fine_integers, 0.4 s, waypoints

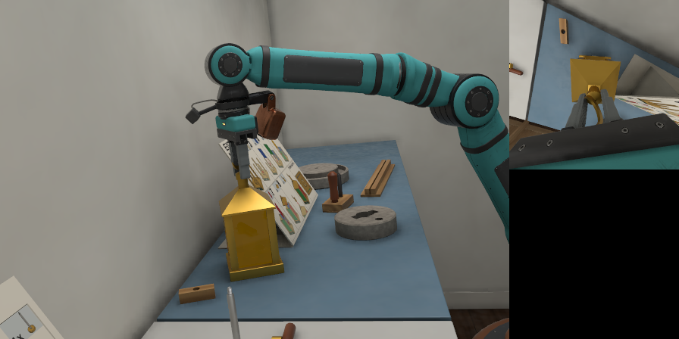R 594 579 219, 0 0 -100, 86 -52 0, 26. Camera -48 1392 445, 58 -78 -21, -81 -57 -13
59433,57923,21890,-27358,-15426,42,2579

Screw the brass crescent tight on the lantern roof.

59350,57940,21963,-22748,-21667,75,4979
